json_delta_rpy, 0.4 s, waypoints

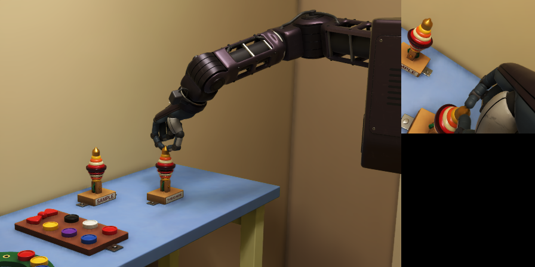R 578 -71 104, 2 5 -100, 98 -20 0, 5, tips 14 26 90, 15 49 92, 6 38 54, -8 36 48, -18 35 44. Camera -171 938 424, 54 -82 -22, -83 -55 2

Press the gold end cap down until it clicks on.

{"arm": {"position": {"x": -1.2, "y": 0.0, "z": -14.8}, "rotation": {"roll": -0.2, "pitch": 0.3, "yaw": 0.0}, "grip": 0.00, "thumb": {"thumb_x": 2.4, "thumb_y": 22.7, "thumb_z": -13.1}, "index": {"index_x": 4.5, "index_y": -21.1, "index_z": -15.9}, "middle": {"middle_x": 0.0, "middle_y": 0.3, "middle_z": -0.1}, "ring": {"ring_x": 0.0, "ring_y": 0.1, "ring_z": -0.5}, "little": {"little_x": 0.0, "little_y": 1.0, "little_z": -1.0}}}
